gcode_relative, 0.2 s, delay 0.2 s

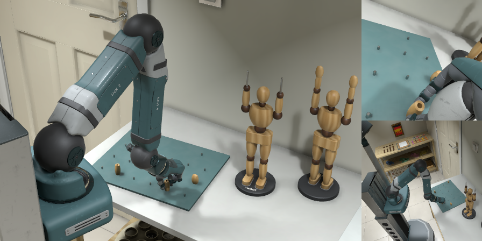R 452 129 34, 3 27 -96, 100 -10 0, 5, tips 15 31 124, 16 59 125, 6 44 69. Camera -395 -1052 1194, 51 67 -54, 80 -60 0

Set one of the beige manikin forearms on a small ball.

G91 G1 X4.6 Y-3.1 Z45.0 A-0.1 B0.0 C-0.8 S0.0
M100 (middle) 0.0 0.0 -0.9
